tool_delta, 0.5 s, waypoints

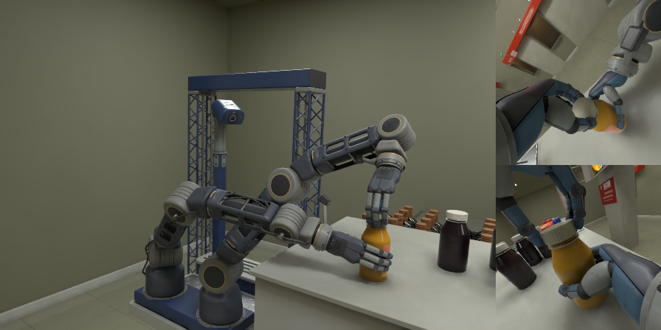R 308 301 797, 91 33 27, 29 0 -96, 49, tips 13 9 104, 17 70 105, 3 72 105, -10 74 102. L 294 218 793, 0 100 0, 53 0 85, 38, tips 13 -13 105, 18 -62 105, 4 -64 106, -11 -56 102. Camera 1794, 0 13 99, 100 -2 0

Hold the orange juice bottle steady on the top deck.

R500500500500500500485t501531493i500482497m500489498r500495500 L500498499500500452512t500507500i500492500m500492500r500490500
